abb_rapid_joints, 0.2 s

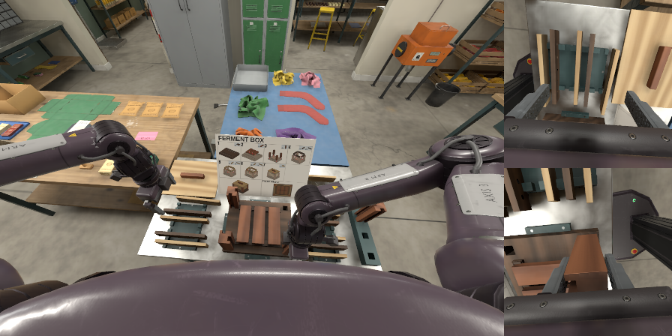R joints 80 39 -121 131 -66 -30 93, 241 -137 125, 0 0 -100, -100 8 0, 50. L joints 102 69 -119 117 -72 -4 43, 390 309 206, 0 0 -100, 100 -7 0, 110. Torso joints 885. Base. Head 0 55. Camera 127 1 765, 57 0 -82, 0 -100 0
T_ROB_R: MoveAbsJ [79.6,38.9,-120.8,131.5,-65.6,-30.4,92.6], vmax, fine, tool0;
T_ROB_R: g_MoveTo 49.8;
T_ROB_L: MoveAbsJ [102.0,68.8,-119.3,117.1,-71.9,-4.3,42.6], vmax, fine, tool0;
T_ROB_L: g_MoveTo 110.0;
Set_torso [884.7];
Set_base [0.0,0.0,0.0];
Set_head [0.0,55.1];

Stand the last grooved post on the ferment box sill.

T_ROB_R: MoveAbsJ [80.6,39.1,-120.0,132.8,-67.0,-29.5,94.0], vmax, fine, tool0;
T_ROB_L: MoveAbsJ [101.2,69.2,-119.6,116.6,-70.7,-5.2,41.6], vmax, fine, tool0;
T_ROB_L: g_MoveTo 70.0;
Set_base [-0.1,-0.2,0.0];
Set_head [0.1,55.1];
